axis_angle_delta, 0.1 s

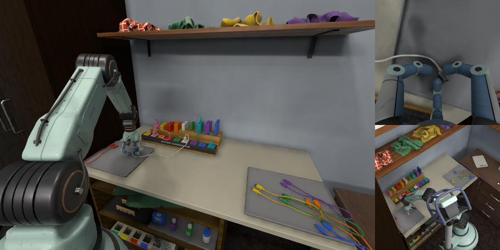R 508 243 11, -2 -1 -100, 3 100 -1, 23, tips 0 -19 132, 17 10 133, -18 10 133. Base. Camera -144 -360 551, 85 35 -40, 38 -93 0

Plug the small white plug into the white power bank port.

position: 0.0 0.0 -0.6; thumb: 0.0 0.0 0.0; index: 0.0 0.0 0.0; middle: 0.0 0.0 0.0
base: 0.0 0.0 0.0
